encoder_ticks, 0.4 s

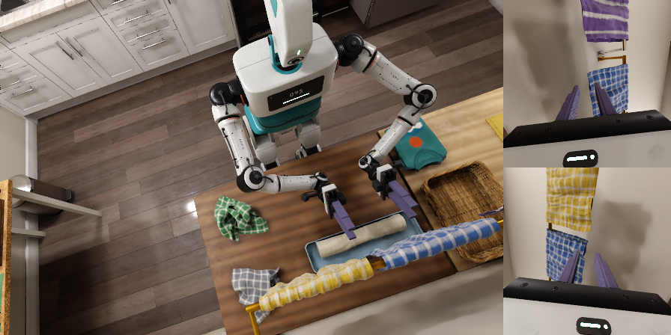R joints 75 5 -118 80 -42 -101 30, 625 -10 1061, 85 -3 53, 53 -1 -85, 37. L joints 67 41 -106 96 -64 -84 38, 630 197 1059, 85 -2 53, -53 1 85, 37. Torso joints 346. Base. Camera 658 -225 1976, -37 -1 -93, 33 93 -14
2904,2109,704,2954,1568,904,2391,37,2815,2511,840,3138,1322,1096,2483,37,346,0,0,2048

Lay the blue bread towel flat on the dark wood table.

2875,2024,691,2677,1487,947,2512,37,2815,2401,846,2887,1232,1056,2624,37,348,0,0,2048
